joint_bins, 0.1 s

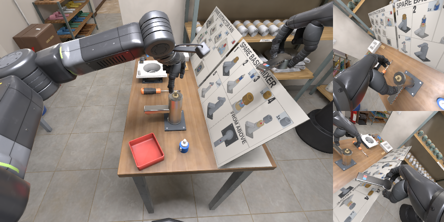R joints 106 48 -75 94 90 -80 19, 521 -193 333, 0 0 -100, 87 49 0, 26, tips 14 25 124, 26 69 126, 5 64 124, -10 43 56, -22 42 51. L joints 91 34 -77 103 60 -84 60, 527 91 208, 0 0 -100, -99 13 0, 73, tips 15 -2 124, 24 -91 125, 6 -91 125, -10 -40 66, -22 -39 60. Torso joints 306. Base. Head 13 46. Camera 85 17 548, 66 16 -74, 23 -97 -1

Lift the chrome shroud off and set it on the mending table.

128 128 128 128 128 128 128 29 128 128 128 128 128 128 128 128 128 128 128 128 128 128 128 121 128 125 130 120 132 131 194 128 128 128 128 128 128 128 128 128 128 128 128 128 128 128 128 128 128 128 128 128
